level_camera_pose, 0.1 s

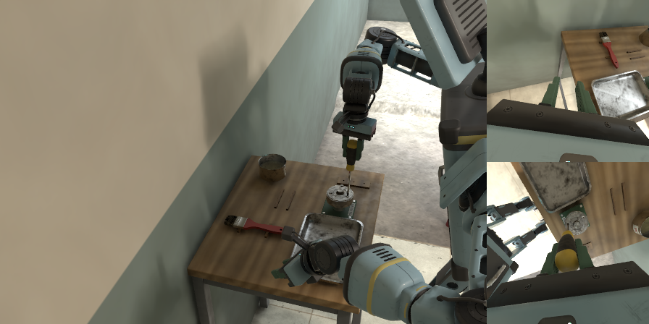R 266 824 1184, 0 100 0, -86 0 51, 29. L 36 874 798, -51 71 49, 69 -1 72, 31. Base. Camera 1053, -4 57 82, 100 7 0
R566706546500600500414500551029 L509719449449571549569499572031 B500500500

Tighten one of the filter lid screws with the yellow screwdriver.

R567706545499600500450500587001 L509719450
